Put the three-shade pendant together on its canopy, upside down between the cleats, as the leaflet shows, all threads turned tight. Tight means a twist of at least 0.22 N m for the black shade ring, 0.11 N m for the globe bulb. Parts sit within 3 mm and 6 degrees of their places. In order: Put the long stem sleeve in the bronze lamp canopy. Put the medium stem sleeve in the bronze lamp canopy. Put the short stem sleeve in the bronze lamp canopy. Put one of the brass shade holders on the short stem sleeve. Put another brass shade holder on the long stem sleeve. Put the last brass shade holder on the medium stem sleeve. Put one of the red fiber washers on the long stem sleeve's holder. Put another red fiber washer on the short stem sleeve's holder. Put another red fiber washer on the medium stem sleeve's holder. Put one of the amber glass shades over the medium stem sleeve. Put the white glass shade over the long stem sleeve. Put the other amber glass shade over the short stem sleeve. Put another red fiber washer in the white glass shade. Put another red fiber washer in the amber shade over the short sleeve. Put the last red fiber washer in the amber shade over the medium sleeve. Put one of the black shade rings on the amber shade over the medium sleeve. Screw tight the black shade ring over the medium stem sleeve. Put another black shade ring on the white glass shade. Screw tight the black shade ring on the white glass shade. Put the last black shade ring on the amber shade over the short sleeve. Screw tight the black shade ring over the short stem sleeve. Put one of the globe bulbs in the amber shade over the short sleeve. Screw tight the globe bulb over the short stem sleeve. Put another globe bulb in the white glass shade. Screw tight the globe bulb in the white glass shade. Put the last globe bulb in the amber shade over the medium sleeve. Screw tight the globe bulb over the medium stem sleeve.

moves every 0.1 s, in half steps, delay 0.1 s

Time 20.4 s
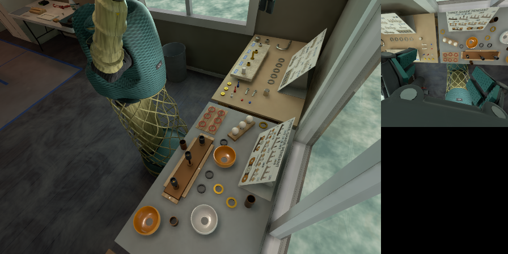C552 R571578431505599515424514437112e451533396

R552682326500534500500e529574429
R535690327498534500500e525574430
R519694327498532502500e519576432
R501694333496530504500e517578435
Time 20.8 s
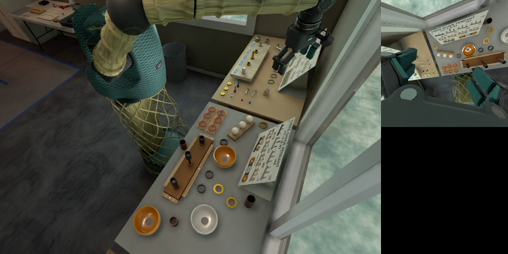C552 R582617395508599515410513458112e458549381

R486694340494528503500e512576441
R471688350492526503500e507572446
R458678361491524505500e503570450
R450664376491522505500e500566456
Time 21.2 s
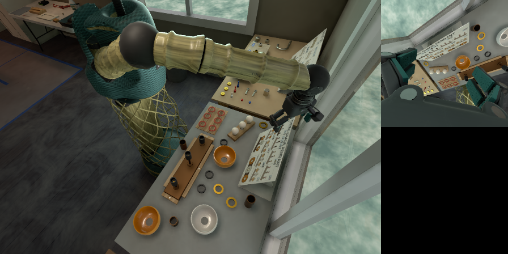C552 R579658360506599511403509477112e461566368

R445652388489520505500e500560462
R443634404489516505500
R444614420491512505500
R450592437494510503500
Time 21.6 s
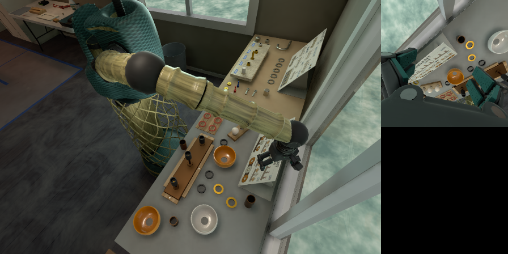C552 R568691336503600504400503491112e461580359

R459572450494508503500
R467552465496506504500
R480532478496504502500
R491512491
